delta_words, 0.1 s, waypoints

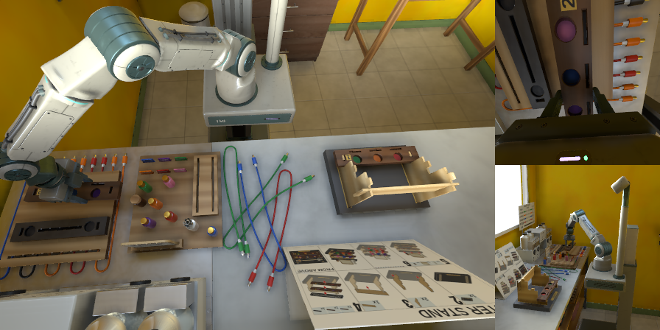R -497 660 197, -1 100 0, -3 0 100, 56. Base. Camera 740, 1 92 40, 100 -1 0

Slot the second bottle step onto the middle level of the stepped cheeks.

R right 26 up 18 near 18 tipaway 0 close 10 B500500500
